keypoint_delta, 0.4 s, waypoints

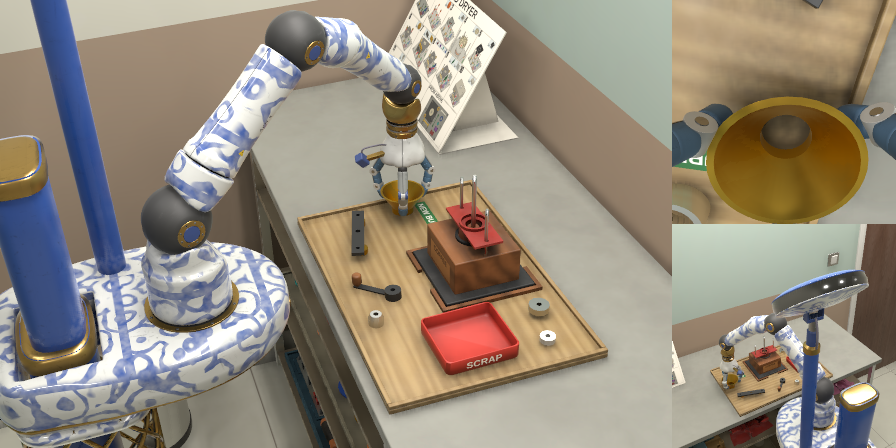R 71 1069 1626, -1 100 1, 4 -1 100, 68, tips 0 -43 147, 36 21 146, -36 21 146. Base. Camera 1115, -3 57 82, 100 6 0

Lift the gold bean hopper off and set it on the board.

R500502499502500519501500484t500505499i495497500m505497500 B500500500
